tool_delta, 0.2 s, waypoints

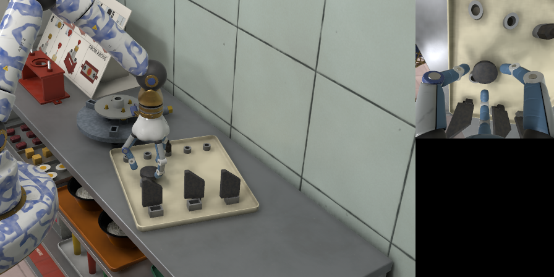R -108 994 1462, -1 100 -4, 100 1 4, 64, tips 0 -40 147, 35 20 147, -35 20 147. Base. Camera 1040, 2 53 85, 100 -4 0

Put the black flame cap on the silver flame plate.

R500499512500500499492t500505500i496497500m504498500 B500500500
